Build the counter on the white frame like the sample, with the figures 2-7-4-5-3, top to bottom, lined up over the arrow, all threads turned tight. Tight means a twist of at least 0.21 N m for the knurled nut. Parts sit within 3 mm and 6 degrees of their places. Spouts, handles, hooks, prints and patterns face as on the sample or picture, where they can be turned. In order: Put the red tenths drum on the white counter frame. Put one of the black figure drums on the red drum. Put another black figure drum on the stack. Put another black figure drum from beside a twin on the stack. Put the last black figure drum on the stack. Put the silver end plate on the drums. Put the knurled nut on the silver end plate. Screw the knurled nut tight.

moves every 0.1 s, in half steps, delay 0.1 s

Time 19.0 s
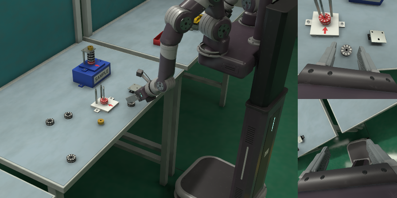C534 R588728745457590502567530568094e620608731 L489766638440563549563500578055e534661616

hold
hold
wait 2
L500500500
hold
hold
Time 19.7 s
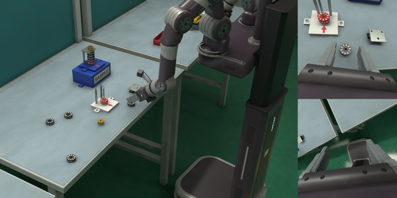C534 R588728745457590502567530568094e620608731 L489766638440563549563500578055e534661616

L500500500
L497506503501500502500
L494512505e486514496
L489520509e476520497
L485526510e472526498
L488522508e477524498
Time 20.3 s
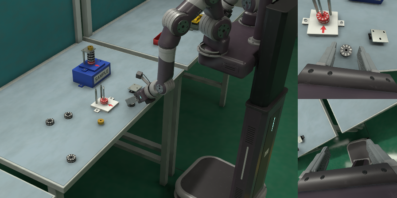C534 R588728745457590502567530568094e620608731 L487770640440563549563500577055e529666615

L494516505500500500500e486516499
hold
hold
L503498500500500500460
L503500500500500500460
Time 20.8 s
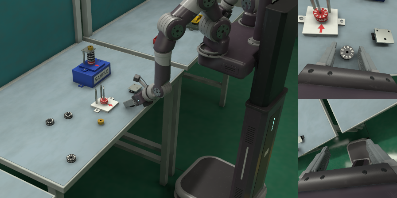C534 R588728745457590502567530568094e620608730 L486773640440563549563500577055e528668615

L501500502500500500460
L501498502500500500490
L501498502500500500490
L500500500500500500490
hold
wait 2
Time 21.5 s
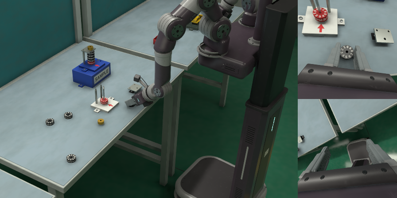C534 R588728745457590502567530568094e621608730 L486773640440563550563500577035e528668615

hold
L500488500
L496474498
L483456496500496500500
L469440492500492500500
L453430488500488500500
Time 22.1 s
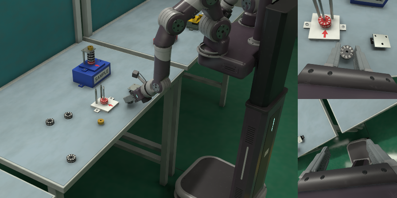C534 R588728745457590502567530568094e620608730 L482764639438563547561500580035e528660617

L442428484500484500500
L440434483501484502500
L446448486501488502500
L457462490498492501500
L468470491498494501500
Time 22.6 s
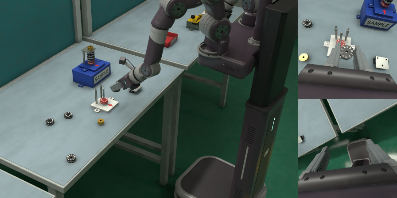C534 R588728745457590502567530568094e621608730 L467748635433563539550500586035e528647621

L478478493
L486484496500498500500
L490490498
L494494500
hold
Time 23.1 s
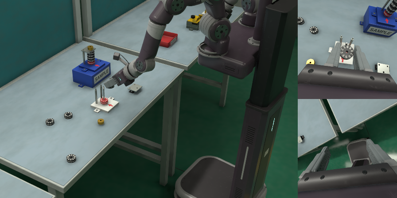C534 R588728745457590502567530568094e620608730 L462745634432563538549500587035e528645622

L500498500
hold
L503498500
L501498502
L494498505
L485500507
L478502511
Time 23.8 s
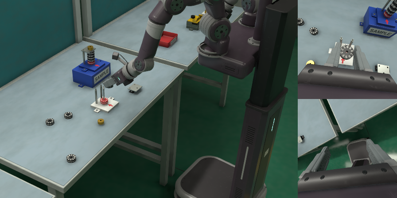C534 R588728745457590502567530568094e620608730 L461745635432563538549500587035e527646622

L473502515
L478502514
L487502509
L492502507
L497504503
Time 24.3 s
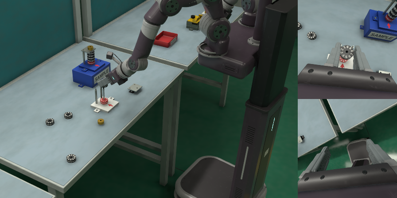C534 R588728745457590502567530568094e620608730 L455746638432563538549500587035e524648624

L500506500
L503508500
L503508500
L503510500
L503510500
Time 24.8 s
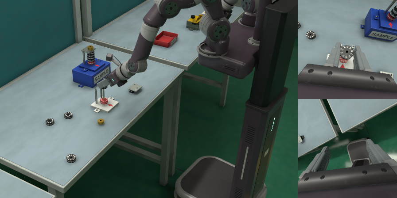C534 R588728745457590502567530568094e620608730 L455749638432563538549500587035e523650624

L500510500
L500508500
L503506500
hold
hold
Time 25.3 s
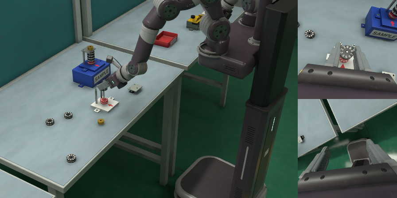C534 R588728745457590502567531568094e620608730 L455750638432562538549500587035e522652624

L503506500499500498500
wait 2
L503502500
L503500500
L504500502
hold
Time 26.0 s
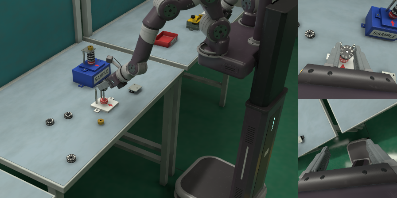C534 R588728745457590502567530568094e620608730 L455750638432563538549500587035e522652624

L504500502
hold
L503500500
L503502500
hold
hold
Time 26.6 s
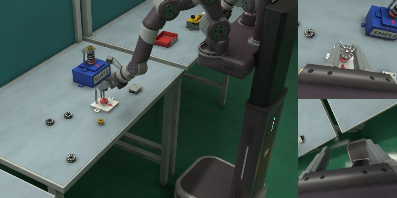C534 R588728745457590502567530568094e620608730 L455751638432563538549500587035e522652624

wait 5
L504510502
L506524500
L506538500
L506548500
L506544500
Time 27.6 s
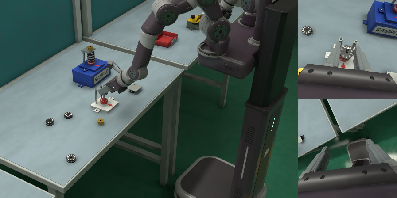C534 R588728745457590502567530568094e620608730 L455761638432562538549500587035e520659623

L504534502
L504522502
L506512500
hold
L504500502
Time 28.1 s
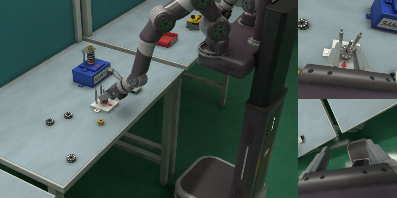C534 R588728745457590502567530568094e620608730 L455765638432563538549500587035e519665623

hold
hold
hold
L504500502500500500517
hold
hold
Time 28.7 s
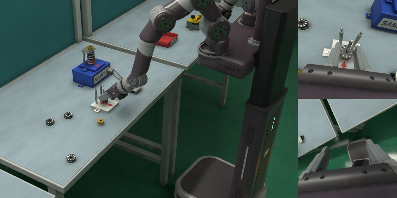C534 R588728745457590502567530568094e620608730 L455765638432563538549500587052e519665623

hold
L505496496
L512492490
L517490474
L518490453
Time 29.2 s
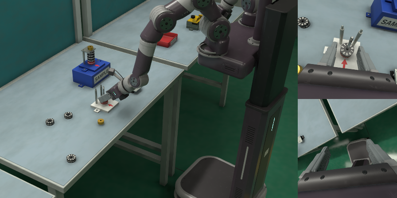C534 R588728745457590502567530568094e620608730 L457764635432563538549500587052e520663621

L512490431500496500500
L501492412500492500500
L491496404501488502500
L484496402501484502500
L480498404500482500500
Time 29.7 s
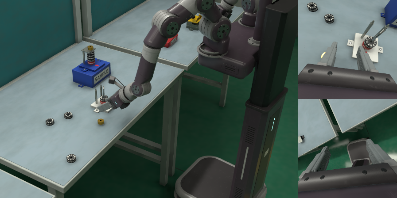C534 R588728745457590502567531568094e620608731 L457763611428562532541500591052e522664607

L476500402498482501500
L473502402500482503500
L472500403500480503500
L470500404498480501503
L469502406498482501500
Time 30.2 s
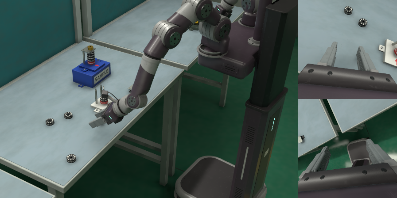C534 R588728745457590502567531568094e620608731 L449764584423561520525500597052e522670596

L469502406500482503500
L469502406500480503500
L467502404498480501500
L466502405498482501500
L467502413500486503500
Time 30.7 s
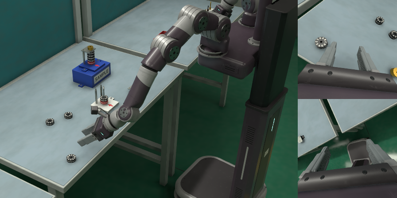C534 R588728745457590502567531568094e620608731 L440765557420560507509500600055e521681587

L471502427498490501500
L477500443498494501500
L484498466
L493498485
hold
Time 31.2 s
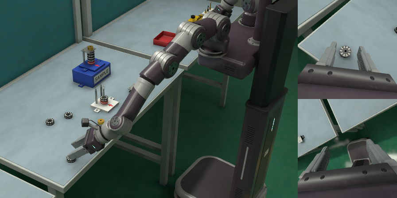C534 R588728745457590502567530568094e620608731 L435766543420559504505500600055e521692583

L500496500
hold
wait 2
L500498503
hold
L500496503
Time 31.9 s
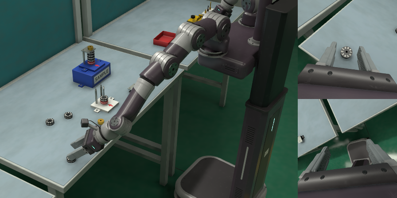C534 R588728745457590502567530568094e621608731 L435766543419559504504500600055e521692583

hold
hold
L503498503
hold
L500504503
L498512504
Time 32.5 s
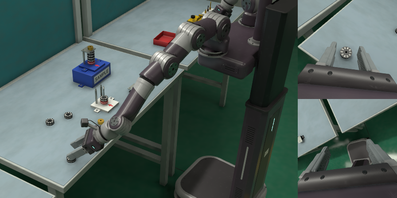C534 R588728745457590502567530568094e621608731 L435766544419559504504500600055e521693583

L495522504
L493526504
L494520502
L496512501
L498504501
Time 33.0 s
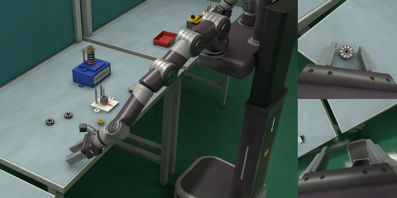C534 R588728745457590502567530568094e621608731 L433773544420559504505500600055e521702584

hold
hold
L503498503498500501460
L501498502498500501460
L501498502500500500460
L501496502500500500490
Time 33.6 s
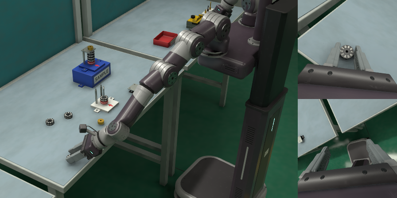C534 R588728745457590502567530568094e621608731 L433773544419559504505500600035e521703585

L503496503500500500490
L503498503500500500490
hold
L501496502
hold
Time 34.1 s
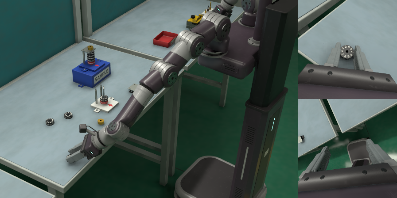C534 R588728745457590502567530568094e621608731 L433773544419559504505500600035e521703585

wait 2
L501488504
L504476510
L511462528500502500500
L518452548500504500500
L525450568500506500500
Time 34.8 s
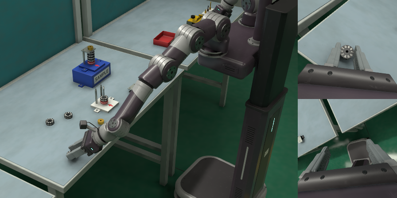C534 R588728744457590502567530568094e620608731 L434767548419558504505501600035e520688585

L531452584
L530456593
L531462594502502499500
L531466597
L531466597502504499500
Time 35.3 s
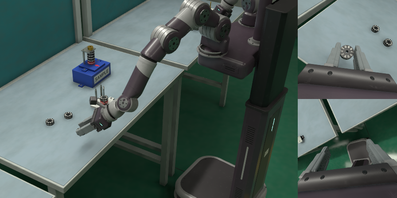C534 R588728745457590502567530568094e621608730 L443754574419559505506501600035e523666598

L533468596
L533470599501506502500
L531472597501506502500
L531474597502506499500
L531474597502508499500
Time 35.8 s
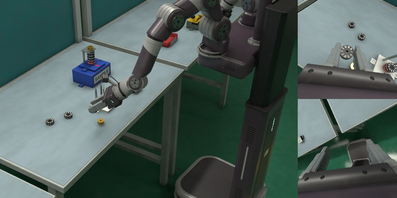C534 R588728745457590502567530568094e621608730 L450747597419559507509500600035e528653613

L533476599500510500500
L534478600501512502500
L531480597501512502500
L526486586500512500500e507478536
L520494570502512499500e499484527
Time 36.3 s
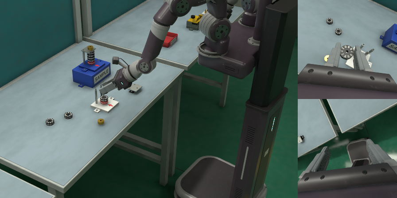C534 R588728745457590502567530568094e620608731 L459742624420559514518501598035e533645626

L515500551503512500500e499496517
L513504536501510502500e499502511
L508506525500506500500
L505508515500504500500
L504508507
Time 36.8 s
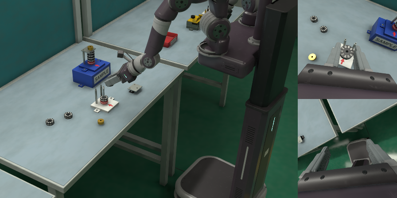C534 R588728745457590502567530568094e620608731 L462743635422559521526500597035e533645629

L503506503
hold
hold
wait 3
L502500499
hold
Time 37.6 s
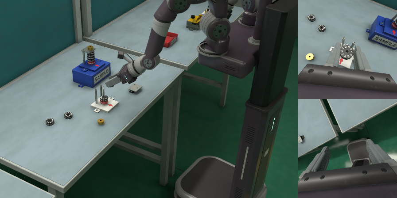C534 R588728745457590502567530568094e620608731 L463744635422559521526500596035e532646629

hold
hold
L493498504
L484500506
L477500507
L472502508
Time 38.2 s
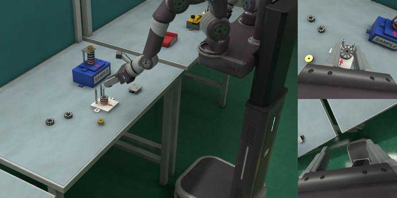C534 R588728745457590502567530568094e620608731 L458745637422559521526500596035e531647630

L475502508
L484502506
L493502504
L498504501
L500506500
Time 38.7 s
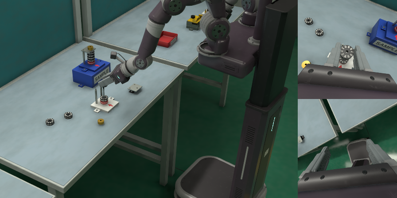C534 R588728745457590502567530568094e620608731 L455746638422559521526500596035e528649630

L500508500
L501510502
L503510500
L503514500
L500512500
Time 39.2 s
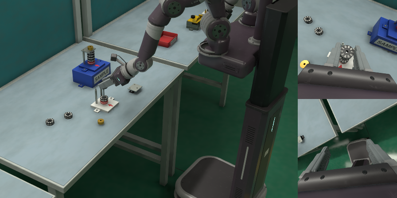C534 R588728745457590502567531568094e620608731 L455749638422559521526500596035e527652630

L500510500
L501506502
hold
hold
hold
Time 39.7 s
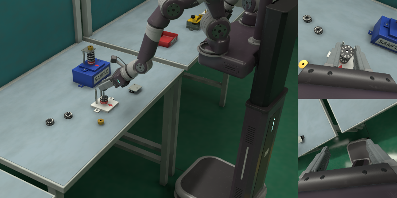C534 R588728745457590502567531568094e620608731 L455750638422558521526500596035e527653630

L503502500
L503500500
hold
L503498500
L504498499
hold
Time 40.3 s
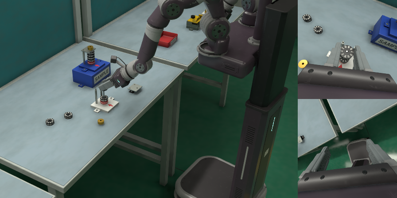C534 R588728745457590502567530568094e620608731 L455751638422559521526500596035e527653630

L503500500
L502502499
hold
hold
hold
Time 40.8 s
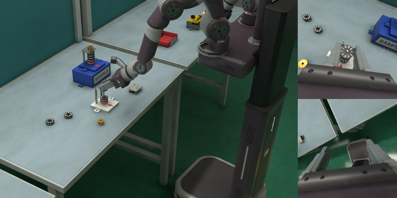C534 R588728745457590502567530568094e620608731 L455751638422559521526500596035e526654630

L501506502
L503516500
L502530499
L502538499
L502534499500500500500
L503524500
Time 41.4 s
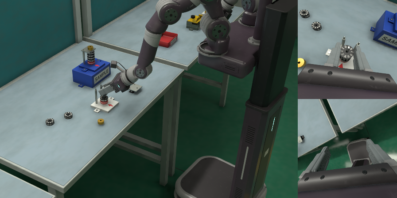C534 R588728745457590502567530568094e620608731 L455759638422559522527500596035e524661629

L503514500
L503508500
hold
hold
hold
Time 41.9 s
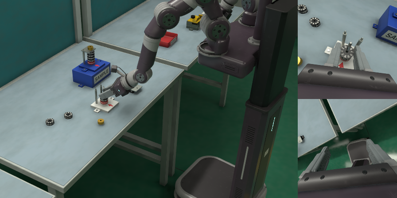C534 R588728745457590502567530568094e620608731 L455762638422558521526500596035e523663629

L502500499500500500517
hold
hold
hold
L501492502
L501482502
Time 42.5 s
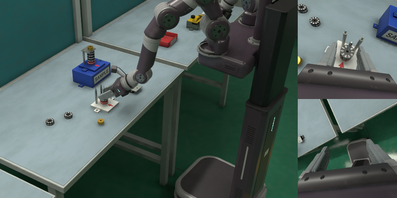C534 R588728745457590502567530568094e620608731 L455762637422558521526500596052e523663629

L500468500
L497448497
L485430489500498500500
L472422480500494500500
L456428467500492500500
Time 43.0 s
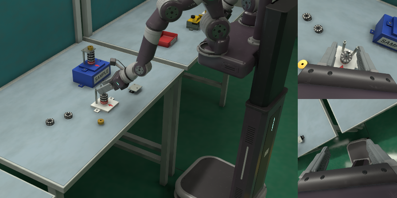C534 R588728745457590502567530568094e620608731 L452749636421558520525500597052e527651629

L441446456502490499500
L427470449500488500500
L420496445500486500500
L423518445500488500500
L426534445498490501500
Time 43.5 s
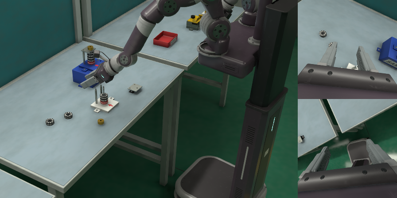C534 R588728745457590502567531568094e620608731 L434740622420559513515499599052e518652625

L431544448498490501503
L436552450500490500500
L438556453500490500500
L439560454498490501500
L446558459498492501500
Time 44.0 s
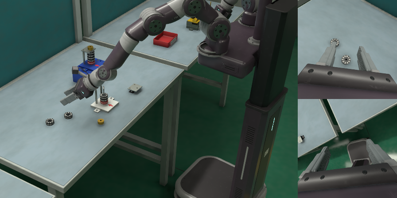C534 R588728745457590502567531568094e620608731 L414754609420559506507499600055e506673619

L457550466498494501500
L468536475498496501500
L480522486
L491512492500498500500
hold
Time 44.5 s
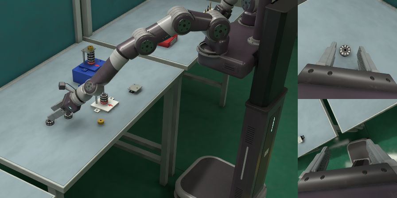C534 R587728745457590502567530568094e620608731 L404765601420559502503500600055e501687616

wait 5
L504498502
hold
hold
L500504500
L496512501
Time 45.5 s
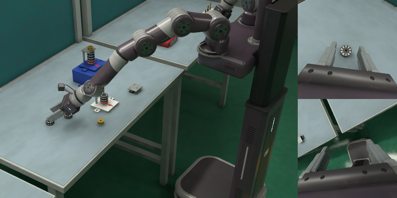C534 R588728745457590502567530568094e620608731 L404766601420559502502500600055e501688616

L490518501500498503500
L489524499
L492520499
L496512501
L498502501
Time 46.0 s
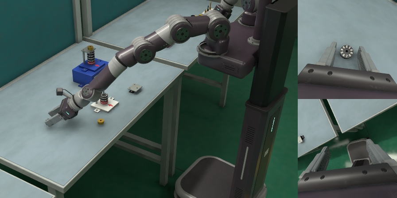C534 R587728745457590502567530568094e620608731 L401772601419559501502500600055e501696617

hold
hold
L503498500498500501460
L503498500498500501460
L503496500500500500460
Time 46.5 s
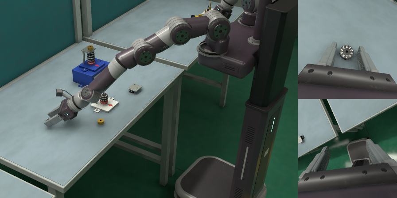C534 R588728745457590502567530568094e620608731 L401772601419558501502500600035e501697617

L502496499500500500490
L503496500500500500490
L503498500500500500490
hold
hold
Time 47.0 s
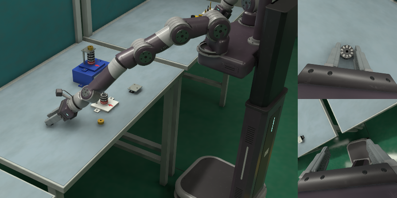C534 R588728745457590502567530568094e620608731 L400772601419559501502500600035e501697617

hold
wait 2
L504486502
L508474503
L523460509500502500500
L543448516500506500500
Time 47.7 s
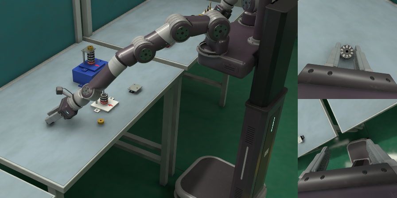C534 R587728745457590502567530568094e620608731 L402768602419558501502501600035e502691617

L565444523502512499500
L579448530502518499500
L585454535502524499500
L588462535502526499500
L590468536502526499500
